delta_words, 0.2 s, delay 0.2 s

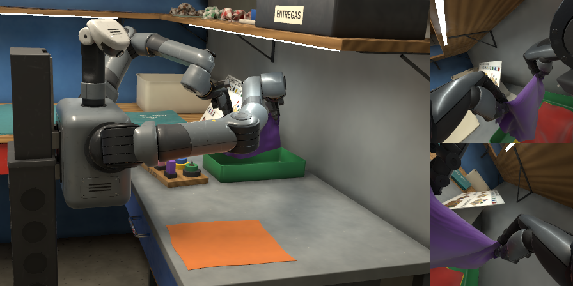R 220 345 1835, 28 86 43, -7 -43 90, 0, tips 17 36 124, 24 50 125, 6 47 124, -14 43 56. L 62 343 1790, 41 87 26, -15 35 -92, 0, tips 18 -36 124, 24 -50 125, 6 -45 123, -14 -43 56. Base. Camera 549, 1 24 97, 100 -5 0

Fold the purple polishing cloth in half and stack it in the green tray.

R left 4 down 2 away 39 ccw 1 tipright 1t505534483i498482491m500485490r500500500 L left 3 down 3 away 35 ccw 1 tipright 1 open 1t503467484i498519491m500514491r500500500 B500500500
